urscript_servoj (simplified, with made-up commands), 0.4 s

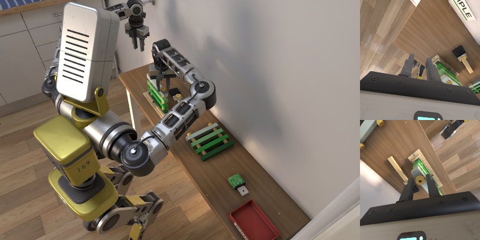R joints 104 6 -92 83 -76 92 -154, 422 43 166, 0 0 -100, -78 63 0, 30. L joints 110 45 -99 71 101 -99 -143, 526 316 201, -1 0 -100, 20 -98 0, 30. Torso joints 335. Base. Camera -201 -595 973, 50 43 -76, 67 -74 2
right: servoj([1.8239, 0.1017, -1.6027, 1.4492, -1.3217, 1.5974, -2.6899])
right: rq_move(186)
left: servoj([1.9120, 0.7883, -1.7312, 1.2322, 1.7702, -1.7339, -2.5033])
left: rq_move(185)
set_torso([0.335])
set_base([0.000, 0.000, 0.0000])

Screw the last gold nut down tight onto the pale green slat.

right: servoj([1.8226, 0.1015, -1.6020, 1.4492, -1.3223, 1.5980, -2.7073])
